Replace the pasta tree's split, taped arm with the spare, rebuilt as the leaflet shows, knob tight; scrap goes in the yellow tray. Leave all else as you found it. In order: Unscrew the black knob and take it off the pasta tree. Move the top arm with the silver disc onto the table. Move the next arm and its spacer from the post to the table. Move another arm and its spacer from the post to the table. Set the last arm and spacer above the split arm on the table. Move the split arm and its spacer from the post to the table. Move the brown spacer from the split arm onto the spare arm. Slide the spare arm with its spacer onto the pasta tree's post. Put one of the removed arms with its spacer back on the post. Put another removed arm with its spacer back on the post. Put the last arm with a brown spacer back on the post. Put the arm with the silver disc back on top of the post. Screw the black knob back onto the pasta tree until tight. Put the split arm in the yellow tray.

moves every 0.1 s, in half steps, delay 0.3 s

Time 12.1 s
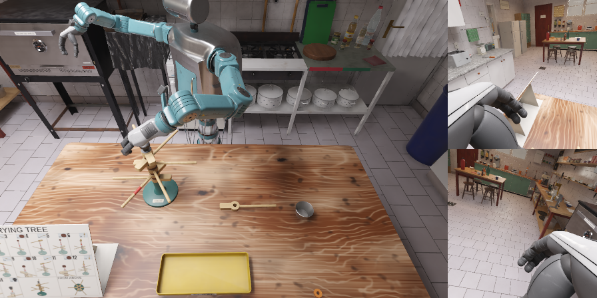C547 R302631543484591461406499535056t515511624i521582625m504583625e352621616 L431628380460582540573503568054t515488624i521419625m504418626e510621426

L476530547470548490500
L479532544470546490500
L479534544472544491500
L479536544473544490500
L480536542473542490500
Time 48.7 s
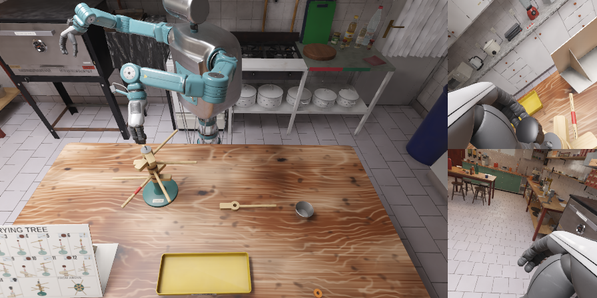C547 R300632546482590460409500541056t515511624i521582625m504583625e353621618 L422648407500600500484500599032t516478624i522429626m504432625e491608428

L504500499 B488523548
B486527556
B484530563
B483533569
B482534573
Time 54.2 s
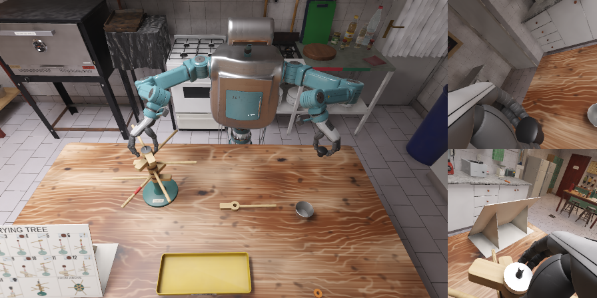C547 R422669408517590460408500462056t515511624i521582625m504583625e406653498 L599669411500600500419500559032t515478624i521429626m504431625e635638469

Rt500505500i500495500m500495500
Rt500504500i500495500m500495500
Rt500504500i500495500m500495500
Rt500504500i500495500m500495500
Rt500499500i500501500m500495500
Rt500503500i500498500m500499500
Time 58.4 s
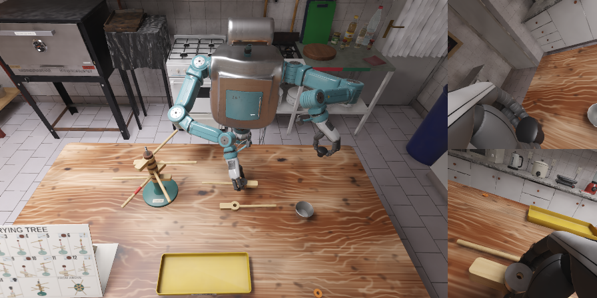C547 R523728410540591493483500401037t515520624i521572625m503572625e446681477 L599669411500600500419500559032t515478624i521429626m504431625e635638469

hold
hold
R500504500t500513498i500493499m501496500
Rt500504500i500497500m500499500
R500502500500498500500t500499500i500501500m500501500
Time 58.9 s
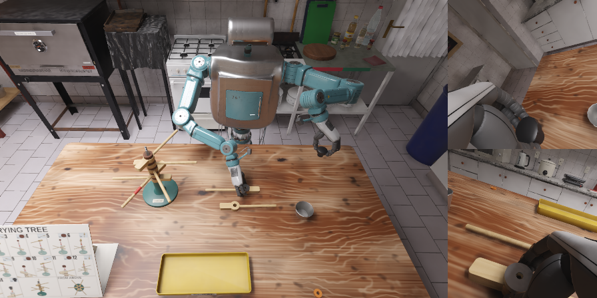C547 R525738410541591494486500401037t515520624i521572625m504572625e449685478 L599669411500600500419500559032t515478624i521429626m504431625e635638469

Rt500499500i500502500m500502500
Rt500499500i500502500m500503500
R497498500t500499500i500503500m500504501 L500498500
R477482503501502499500t500495500i500506500m500507501
R453462504501504499500t500493500i500508500m500511501
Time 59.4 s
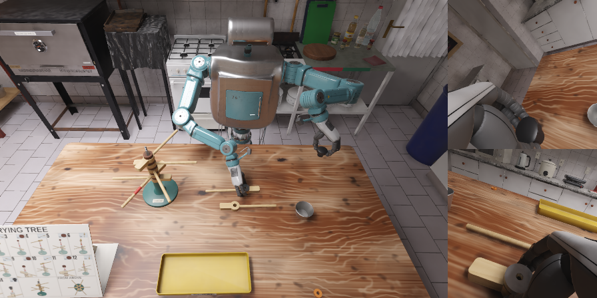C547 R525738410541591494487499401040t515517625i521573625m504572624e448685478 L599669411500600500419500559032t515478624i521429626m504431625e635638469

R438440503500510500500t500495500m500507500
R434424501500516500500 Lm501505498
R435414497500526500500
R436408490500536500500
R438404489500540500500e482468496
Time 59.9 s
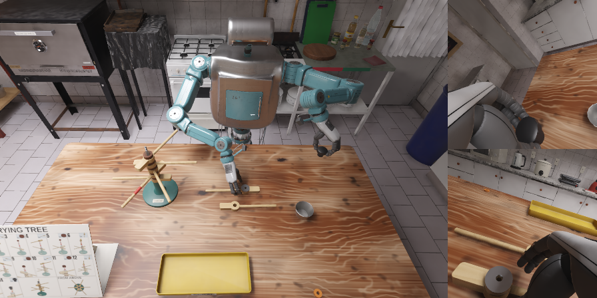C547 R517730410541591492483500401055t515512625i521581625m504582625e440682480 L599669411500600500419500559032t515478624i521429626m504431625e635638469

R439404487500540500500
R439404487500540500500
R438404489500542500500
R438406491500542500500
R434408493501542501500
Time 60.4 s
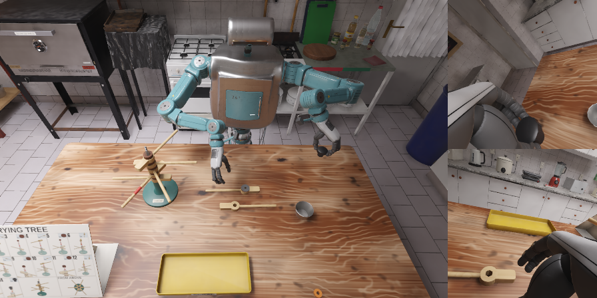C547 R499706408537591480454499411056t515511625i521582625m504583625e432673480 L599669411500600500419500559032t516478624i521429626m504431625e635637469

R426414497501544501500e489434492
R422420504500546500500e477416500
R415430511500548500500e475412508
R408438518500548500500e470418518
R402452524500546500500e467424527
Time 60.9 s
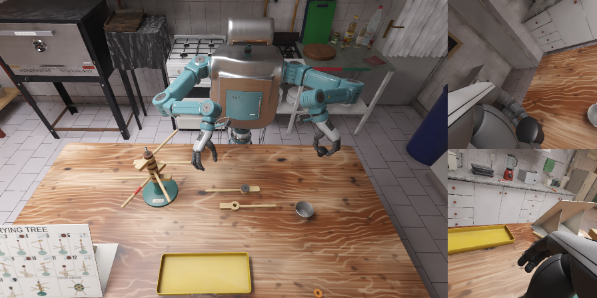C547 R481681405527590467423499436056t515511625i521582625m504583625e429659477 L599669411500600500419500559032t516478624i521429626m504431625e635638469

R400464530500546500500e462436535
R398474537500544500500e463442540
R400484541501544499500e463448545 Le500498500
R398490545500542500500e466454548 Le500498500
R401498545500540500500e470458547
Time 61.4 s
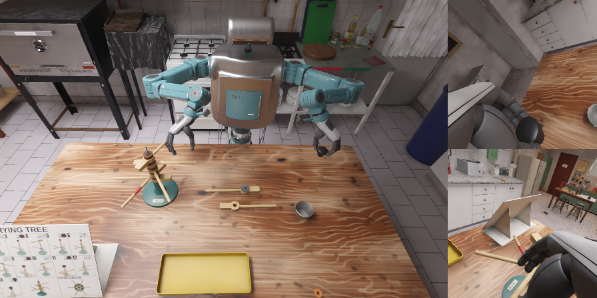C547 R456666410511590458403499474056t515511625i521582625m504583625e421638483 L599669411500600500419500559032t516478624i521429626m504431625e635637470

R418500537500532500500e476468541
R441498528500524500500e487470530
R469502514503514500500
R490500504
R500500500
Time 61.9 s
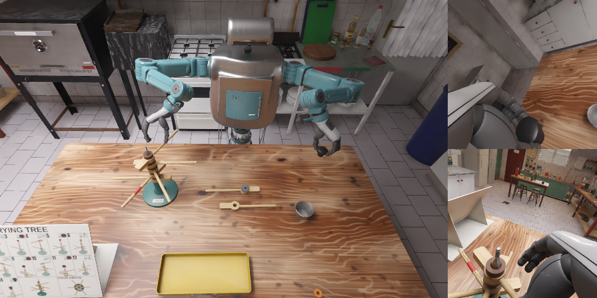C547 R429664421495590456401500511056t515511625i521582625m504583625e411627495 L599669411500600500419500559032t516478624i521429626m504431625e635637470

hold
R500502497
R499514484
R494526469
R492536458
R493538453
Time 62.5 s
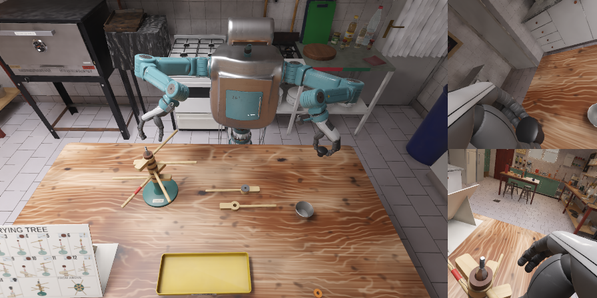C547 R425664423493590457401500517056t515511625i521582625m504583625e411625497 L599669411500600500419500559032t516478624i521429626m504431625e635637470

R493534456
R494530463
R494522475
R496514484
R499506493
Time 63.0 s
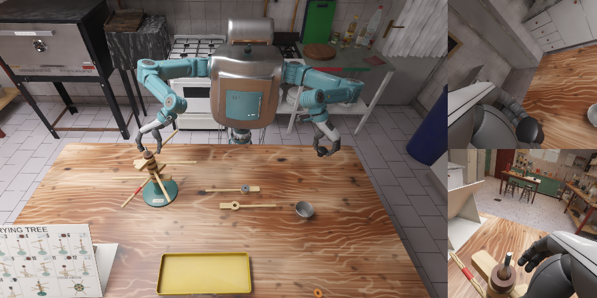C547 R423673413493590458401500517056t515511625i521582625m504583625e415628491 L599669411500600500419500559032t516478624i521429626m504431625e635637470

hold
hold
Rt500504500i500497500m500497500
Rt500506500i500495500m500495500
hold
Rt500505500i500495500m500495500
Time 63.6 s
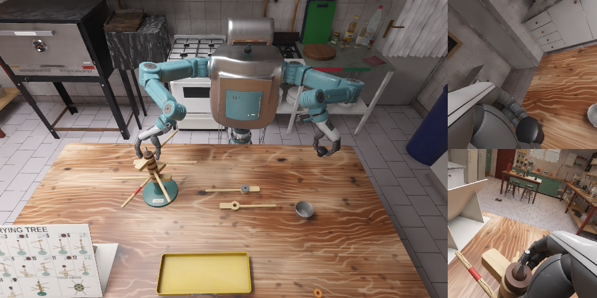C547 R422676409493590457401500517056t515511625i521582625m504583625e417630488 L599669411500600500419500559032t516478624i521429626m504431625e635637470

Rt500505500i500495500m500495500
Ri500495500m500495500
Rt500505500i500495500m500495500
Rt500500499i500499500m500495500
Rm500495500
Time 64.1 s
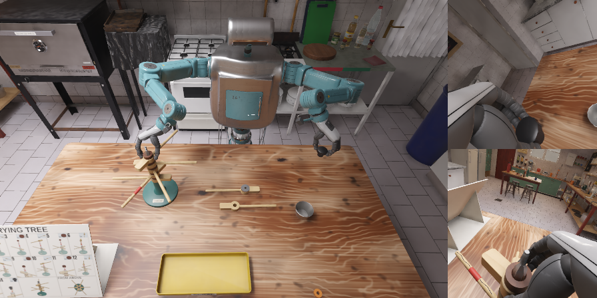C547 R422676409493590457401500517041t515519625i521575626m504575625e416630488 L599669411500600500419500559032t516478624i521429626m504431625e635637470

Rt501506499i500496499m501500500
Rt501513498i500492498m500499499
Rt501515498i500492499m500498499
R501496499t501513498
R500480500i499492499
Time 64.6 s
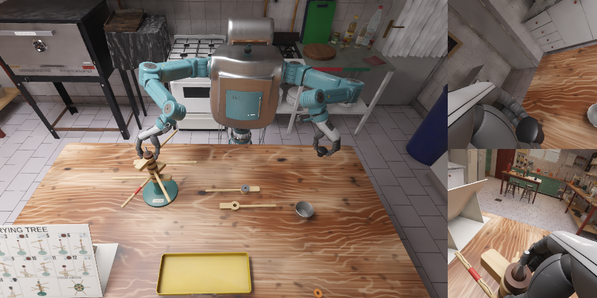C547 R422676409493590457401500517039t515518624i521574626m504571626e416630489 L599669411500600500419500559032t516478624i521429626m504431625e635637470

R500458500i499491498m501496499
R500442500
R500434500t502513498i500490498
R500432500t502515497i500490498
R499432504t502516497i500489498m500495499
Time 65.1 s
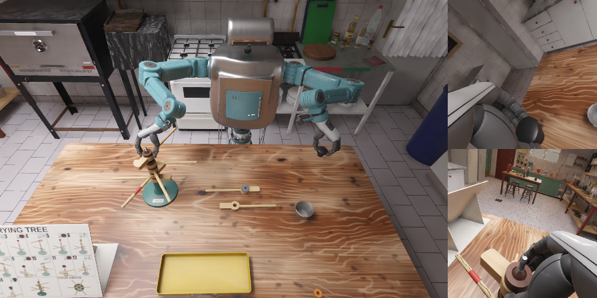C547 R422672409493590457401500517037t515521624i521574626m504572625e417628489 L599669411500600500419500559032t516478624i521429626m504431625e635637470

R500438531500506500500m500495498e499466518
R500448562500516500500e490456535
R500474591501522499500e483452548
R501504603504524499500e479458555
R508542593504522499500e484470544
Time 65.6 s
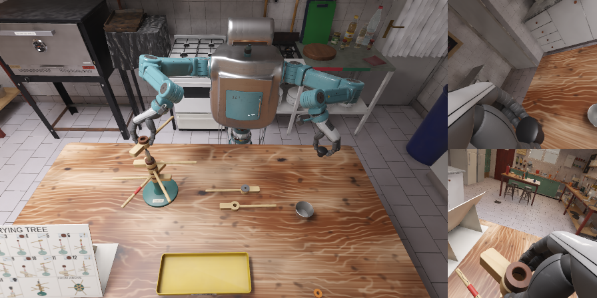C547 R422655411492590457402500519036t515521624i522573625m504572625e418621491 L599669411500600500419500559032t516478624i521429626m504431625e635637470

R517572576504518499500e484496524
R524590558501512499500e486520503
R530602544501508499500e492528489
R531606531
R533606524
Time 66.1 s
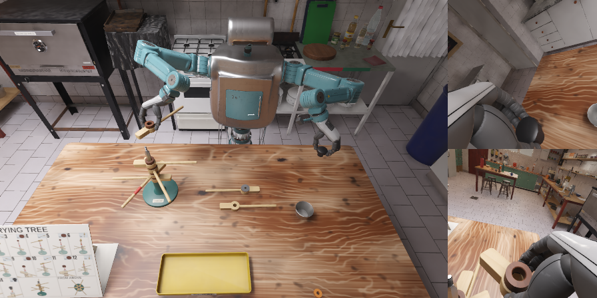C547 R424659435485591460407501537036t515521625i522573625m504571625e413612502 L599669411500600500419500559032t516478624i521429626m504431625e635637470

R531606520
R531608517
R533608516
R533606516
R531606517
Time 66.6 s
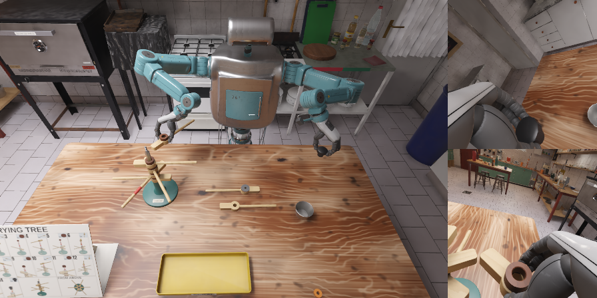C547 R432687443484591461408501540036t515521625i522573625m504571625e413622496 L599669411500600500419500559032t516478624i521429626m504431625e635637470

R531606517
R528604514
R525598511t503516496i499488497m500496499
R517584508
R508566506
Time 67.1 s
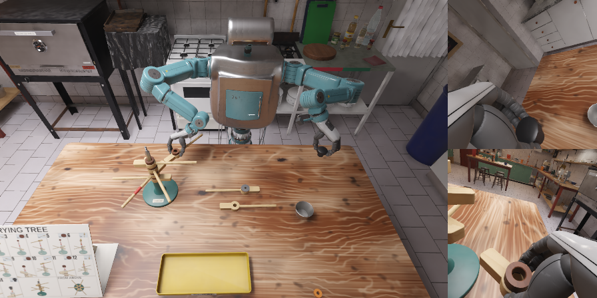C547 R441719448484591461408501540036t515521625i522573625m504571625e421640482 L599669411500600500419500559032t516478624i521429626m504431625e635637470

R503542503
R500524500
hold
R500502500
hold
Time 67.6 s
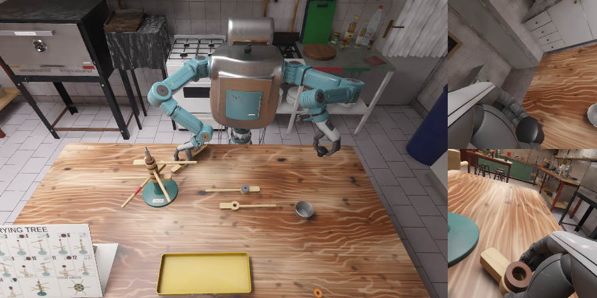C547 R445736449484591461408501540036t516521624i522573625m504571625e426650478 L599669411500600500419500559032t516478624i521429626m504431625e635637470

hold
Rt501508499i499494499m500498500
Rt500499500i500499500m500499500
Ri500501500m500501500
Rt500499500i500502500m500502500
Rt500499500i500503500m500503500
R501498504t500498500i500503500m500503500
R508482520t500492500i500507500m500508500
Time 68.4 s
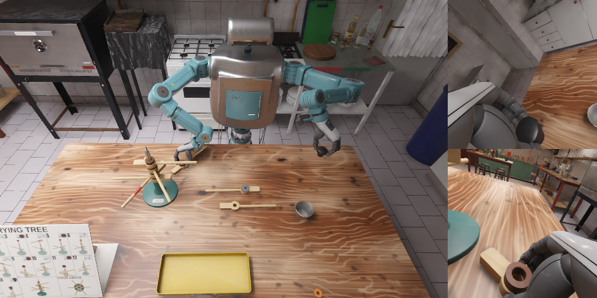C547 R444737449484591461408501540039t516519624i522574625m504572625e426651478 L599669411500600500419500559032t516478624i521429626m504431625e635637470

R516462535500498500500t500493500m500508500
R507436533500488500500 Lt501481495i499516495
R494418517500478500500
R476410490500466500500
R463410466500458500500
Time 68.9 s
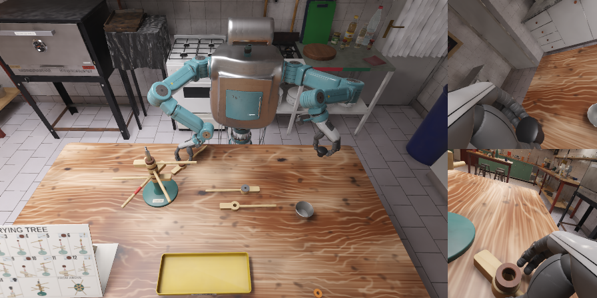C547 R446733453485591461408501539052t515513624i522581625m504580625e425649479 L599669411500600500419500559032t516478624i521429626m504431625e635637470

R458410455500454500500e433450583
R456410453500454500500e432476596
R456410453499454501500e431504603
R456410453499452501500e441516602
R453410453499452501500e456504592 Le501504499
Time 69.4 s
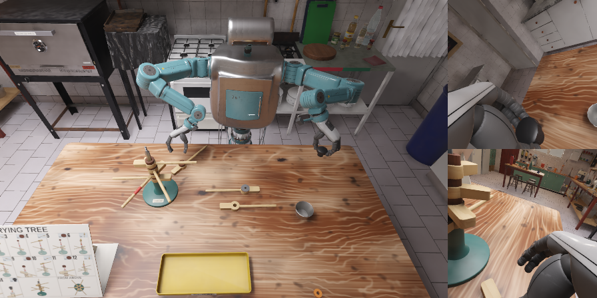C547 R440710449498591458400502508056t515511624i522582625m504582625e411633494 L599669411500600500419500559032t515478624i521430625m504432625e635637470

R455410455499454501500
R458412452499452501500
R456412450497450500500 Lt503480495i499514496
R452418449499448499500
R451426445500444500500
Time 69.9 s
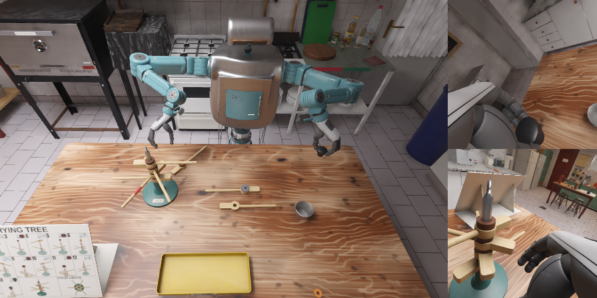C547 R429686437516591461406502465056t515511624i522582625m504582625e397633519 L599669412500600500419500559032t515478624i521430625m504432625e635638469

R449444441499440501500
R451466442497438500500
R452502446497438500500
R456530448497440500500
R466546458497452500500
